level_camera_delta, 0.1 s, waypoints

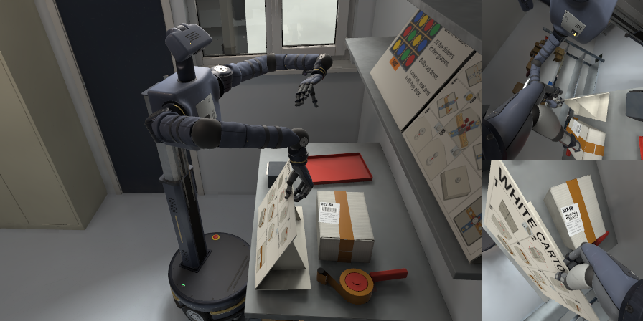R 108 833 949, -55 77 -32, 78 62 13, 0, tips 16 42 124, 20 55 125, 4 51 125, -11 48 120, -27 49 109. L 236 702 1401, -3 83 -56, 78 37 50, 96, tips 15 12 123, 22 -105 124, 4 -106 125, -12 -107 122, -28 -103 103. Base. Camera 1095, -4 57 82, 100 8 0

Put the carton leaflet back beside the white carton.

R508518500502501502501t501540475i499475487m501488494r500499500l501500499 L499500500500500500499t500500500i500500500r500500500l500498499 B500500500
